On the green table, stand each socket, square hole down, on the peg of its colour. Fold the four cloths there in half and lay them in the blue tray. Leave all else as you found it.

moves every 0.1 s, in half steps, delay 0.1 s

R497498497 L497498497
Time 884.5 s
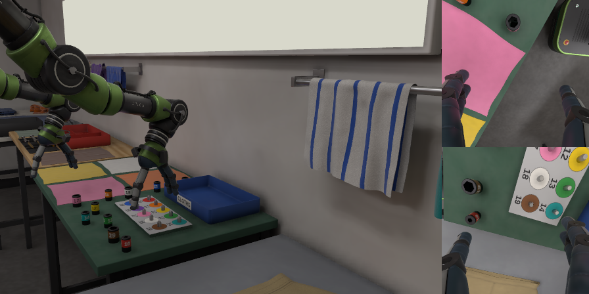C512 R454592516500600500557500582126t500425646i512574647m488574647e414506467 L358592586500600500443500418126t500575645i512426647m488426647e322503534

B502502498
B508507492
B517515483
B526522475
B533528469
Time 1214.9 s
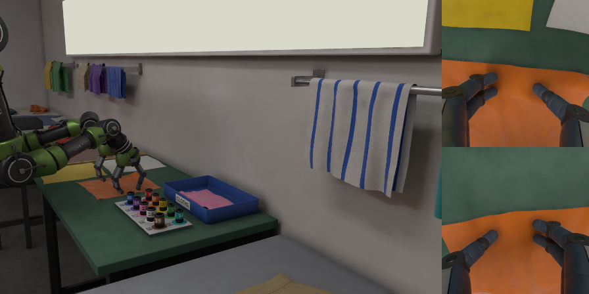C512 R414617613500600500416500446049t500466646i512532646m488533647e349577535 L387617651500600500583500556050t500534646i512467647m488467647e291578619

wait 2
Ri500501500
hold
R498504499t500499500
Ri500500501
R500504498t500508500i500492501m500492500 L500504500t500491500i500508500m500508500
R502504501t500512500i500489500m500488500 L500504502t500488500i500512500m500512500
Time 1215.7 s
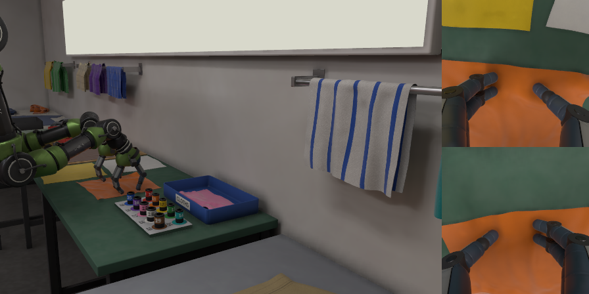C512 R414617613500600500416500446049t500467646i512533646m488533646e349577535 L387617651500600500583500556050t500534646i512467646m488467646e291578619

R505506503t500512500i500488500m500488500 L503504503t500488500m500512500
R507506504t500504499i500495499m500497499 L505506503t500494500i500509500m500505500
R507504504t500513495i500484496m500491497 L505506505t500494499i500499499m500505500
R507504504t500521491i500475494m500484495 L505506505t500494498i500505499m500504499
R507502504t500522490i500476493m500483494 L507506504t500485495i500514497m500511497
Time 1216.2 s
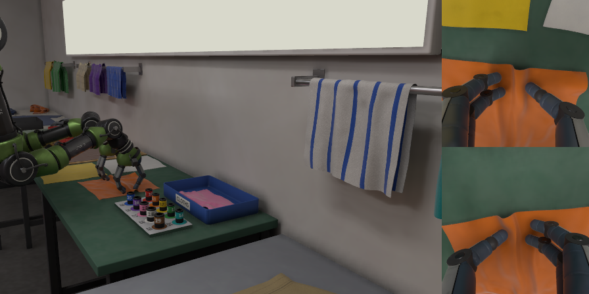C512 R415617614499600500416499446020t500484643i512525645m488519645e350577536 L388617652500600500583500556030t500522645i512470647m488479646e292577619

R505502503t500515494i500484496m500487496 L505504503t500478490i500524494m500516494
R505502503t500505500i500493499m500494499 L505504503t500480491i500526493m500516494
R505502503t500499503i500499501m500498501 L505502505t500488495
R505502503t500496504i500501502m500500502 Lt500498501i500505500m500505500
R502506501t500495504i500501502m500501502 L502500501t500503503i500499502m500501501
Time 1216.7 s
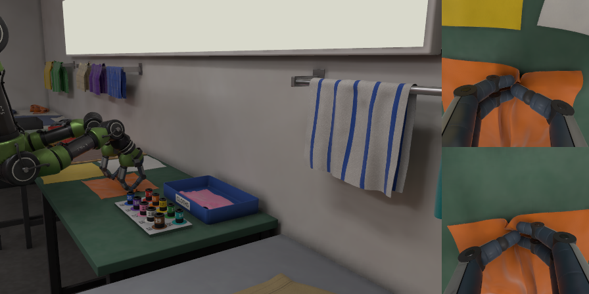C512 R417618615500600500416500446000t500498639i512510643m488508643e351577537 L390618653500600500583500556000t500502638i512490642m488492642e293577620

R502506501t500494504i500502502m500502502 L502504500t500504504i500498502m500500501
L502506501t500505504m500499502
R500506500t500496502i500502502m500502502 Lt500505503i500497502m500498502
L500508500i500497502
Rt500497502i500502502m500503502 L500508500t500503502i500497502
